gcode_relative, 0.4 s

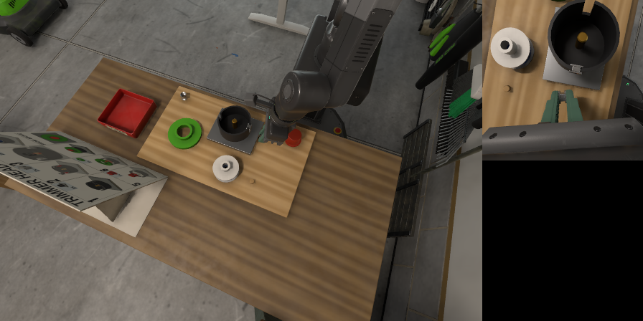R 445 -134 75, 8 -29 -95, -97 -25 0, 11. Camera 736 -64 676, -31 -16 -94, -37 93 -3

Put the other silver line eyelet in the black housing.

G91 G1 X-2.1 Y-24.1 Z34.0 A0.3 B-0.1 C16.4 S6.4
